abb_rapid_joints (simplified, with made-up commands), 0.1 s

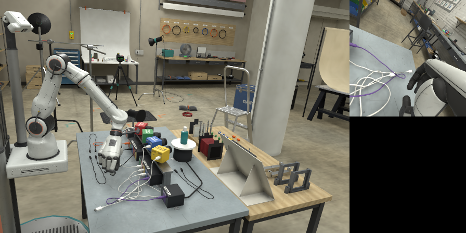R joints 20 13 125 -63 68 108, 412 -274 97, -1 1 -100, -46 -89 -1, 7, tips 24 46 155, 25 88 157, 9 61 105, -14 57 94, -31 55 84. Torso joints 509. Base. Camera 189 -1510 836, 38 87 -31, 92 -38 8
MoveAbsJ [20.5,12.9,124.6,-63.1,67.5,108.0], v10, fine, tool0;
g_MoveTo 7.1;
Set_thumb [24.1,46.1,154.9];
Set_index [25.0,87.6,156.5];
Set_middle [9.1,61.5,105.1];
Set_ring [-14.0,56.9,94.1];
Set_little [-30.6,55.5,84.4];
Set_torso [508.9];
Set_base [0.0,0.0,0.0];

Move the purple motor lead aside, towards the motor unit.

MoveAbsJ [27.4,14.3,125.1,-66.5,61.4,108.2], v400, fine, tool0;
g_MoveTo 7.3;
Set_thumb [24.1,46.2,155.0];
Set_index [24.8,87.8,156.6];
Set_middle [8.9,61.5,104.5];
Set_ring [-14.1,57.0,94.3];
Set_little [-30.2,55.5,84.4];
